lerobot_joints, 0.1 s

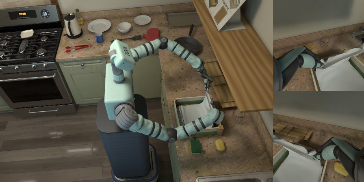R joints 50 13 0 69 74 -103 67, 594 -103 1130, -24 63 -74, 95 1 -30, 0, tips 13 35 106, 18 42 105, 4 39 106. L joints 85 48 -96 72 130 -38 53, 593 109 1131, -23 -62 -75, -96 1 29, 0, tips 14 -36 106, 18 -44 106, 4 -38 106. Torso joints 425. Base. Camera 116 -965 2421, -2 65 -76, 100 -5 -7
{"right_j1.pos": 49.6, "right_j2.pos": 12.9, "right_j3.pos": -0.1, "right_j4.pos": 69.2, "right_j5.pos": 73.9, "right_j6.pos": -103.4, "right_j7.pos": 66.6, "right_grip.pos": 0, "right_thumb_x.pos": 12.6, "right_thumb_y.pos": 35.0, "right_thumb_z.pos": 105.6, "right_index_x.pos": 17.8, "right_index_y.pos": 41.6, "right_index_z.pos": 105.3, "right_middle_x.pos": 4.1, "right_middle_y.pos": 39.3, "right_middle_z.pos": 106.2, "left_j1.pos": 85.4, "left_j2.pos": 48.5, "left_j3.pos": -96.0, "left_j4.pos": 71.6, "left_j5.pos": 129.7, "left_j6.pos": -37.8, "left_j7.pos": 53.1, "left_grip.pos": 0, "left_thumb_x.pos": 14.0, "left_thumb_y.pos": -35.9, "left_thumb_z.pos": 105.6, "left_index_x.pos": 18.1, "left_index_y.pos": -44.2, "left_index_z.pos": 106.1, "left_middle_x.pos": 4.2, "left_middle_y.pos": -38.4, "left_middle_z.pos": 105.9, "t1.pos": 425.3, "forward.pos": 0.0, "left.pos": 0.0, "turn_left.pos": 0.0}

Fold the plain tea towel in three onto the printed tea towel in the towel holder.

{"right_j1.pos": 51.1, "right_j2.pos": 12.8, "right_j3.pos": -1.2, "right_j4.pos": 65.8, "right_j5.pos": 71.5, "right_j6.pos": -101.4, "right_j7.pos": 64.0, "right_grip.pos": 0, "right_thumb_x.pos": 15.9, "right_thumb_y.pos": 63.2, "right_thumb_z.pos": 92.7, "right_index_x.pos": 15.5, "right_index_y.pos": 22.8, "right_index_z.pos": 96.5, "right_middle_x.pos": 4.1, "right_middle_y.pos": 30.1, "right_middle_z.pos": 100.7, "left_j1.pos": 85.3, "left_j2.pos": 45.9, "left_j3.pos": -96.2, "left_j4.pos": 67.5, "left_j5.pos": 129.8, "left_j6.pos": -39.7, "left_j7.pos": 52.1, "left_grip.pos": 0, "left_thumb_x.pos": 15.5, "left_thumb_y.pos": -64.9, "left_thumb_z.pos": 91.8, "left_index_x.pos": 15.7, "left_index_y.pos": -24.3, "left_index_z.pos": 97.1, "left_middle_x.pos": 4.3, "left_middle_y.pos": -30.0, "left_middle_z.pos": 100.7, "t1.pos": 425.2, "forward.pos": 0.0, "left.pos": 0.0, "turn_left.pos": 0.0}
